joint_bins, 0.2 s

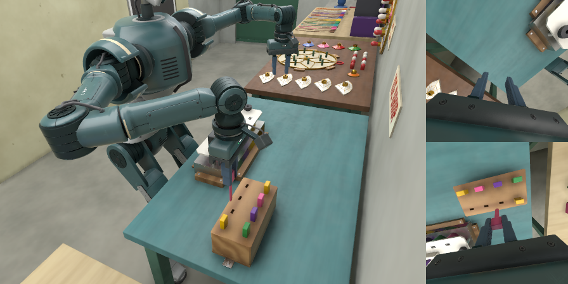R joints 93 64 -87 106 -87 95 -138, 437 -314 174, 0 1 -100, -1 -100 -1, 21. L joints 103 73 -94 117 97 -96 -18, 384 330 194, 0 1 -100, -88 -47 0, 38. Torso joints 372. Base. Camera 645 -785 627, -38 73 -57, 90 43 -5

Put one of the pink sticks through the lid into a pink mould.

131 123 133 152 135 133 158 41 128 128 128 128 128 128 128 89 128 128 128 128
